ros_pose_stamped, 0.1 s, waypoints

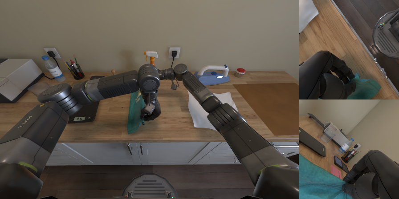R 605 30 1039, 19 56 -80, 7 81 58, 0, tips 13 37 125, 18 52 126, 3 51 127, -12 47 122, -28 49 109. L 357 29 1038, 0 58 -82, -3 82 58, 0, tips 16 -42 123, 20 -57 125, 4 -55 125, -13 -51 121, -27 -53 109. Base. Head 0 48. Camera 73 0 1481, 67 0 -74, 0 -100 0
right_pose: {position: {x: 0.6050, y: 0.0296, z: 1.0387}, orientation: {x: 0.064, y: 0.948, z: 0.303, w: 0.078}}
right_gripper: {position: 0.0000}
right_thumb: {thumb_x: 0.0134, thumb_y: 0.0369, thumb_z: 0.1251}
right_index: {index_x: 0.0178, index_y: 0.0517, index_z: 0.1257}
right_middle: {middle_x: 0.0034, middle_y: 0.0514, middle_z: 0.1266}
right_ring: {ring_x: -0.0123, ring_y: 0.0468, ring_z: 0.1215}
right_little: {little_x: -0.0277, little_y: 0.0487, little_z: 0.1087}
left_pose: {position: {x: 0.3574, y: 0.0291, z: 1.0377}, orientation: {x: -0.016, y: 0.953, z: 0.302, w: 0.006}}
left_gripper: {position: 0.0000}
left_thumb: {thumb_x: 0.0161, thumb_y: -0.0416, thumb_z: 0.1225}
left_index: {index_x: 0.0204, index_y: -0.0575, index_z: 0.1249}
left_middle: {middle_x: 0.0038, middle_y: -0.0553, middle_z: 0.1245}
left_ring: {ring_x: -0.0128, ring_y: -0.0514, ring_z: 0.1214}
left_little: {little_x: -0.0273, little_y: -0.0532, little_z: 0.1095}
base: {forward: 0.0000, left: 0.0000, turn_left: 0.000}
head: {pan: -0.001, tilt: 0.836}

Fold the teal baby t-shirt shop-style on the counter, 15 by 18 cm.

right_pose: {position: {x: 0.6050, y: 0.0046, z: 1.0187}, orientation: {x: 0.064, y: 0.948, z: 0.304, w: 0.077}}
right_thumb: {thumb_x: 0.0177, thumb_y: 0.0623, thumb_z: 0.1146}
right_index: {index_x: 0.0193, index_y: 0.0373, index_z: 0.1198}
right_middle: {middle_x: 0.0044, middle_y: 0.0429, middle_z: 0.1214}
right_ring: {ring_x: -0.0123, ring_y: 0.0470, ring_z: 0.1215}
left_pose: {position: {x: 0.3574, y: 0.0041, z: 1.0177}, orientation: {x: -0.013, y: 0.953, z: 0.302, w: 0.006}}
left_thumb: {thumb_x: 0.0173, thumb_y: -0.0560, thumb_z: 0.1160}
left_index: {index_x: 0.0203, index_y: -0.0470, index_z: 0.1209}
left_middle: {middle_x: 0.0044, middle_y: -0.0514, middle_z: 0.1225}
left_ring: {ring_x: -0.0128, ring_y: -0.0512, ring_z: 0.1214}
left_little: {little_x: -0.0273, little_y: -0.0531, little_z: 0.1095}
base: {forward: -0.0009, left: -0.0001, turn_left: 0.000}
head: {pan: -0.004, tilt: 0.834}
